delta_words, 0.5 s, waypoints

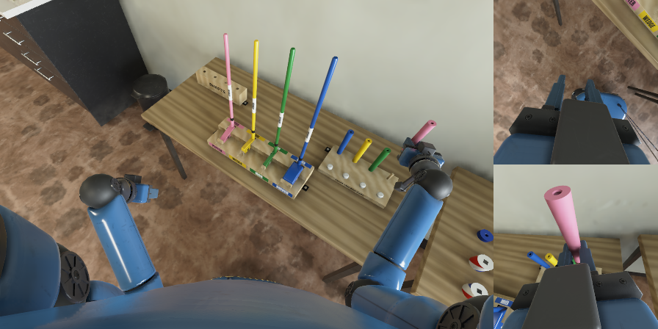R 522 621 455, 32 42 85, 93 0 -36, 18. L -308 684 317, 4 91 41, 99 0 -11, 40. Base. Camera 872, 0 85 52, 100 0 0

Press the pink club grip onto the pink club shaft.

R left 110 up 166 away 26 ccw 2 close 18 L right 0
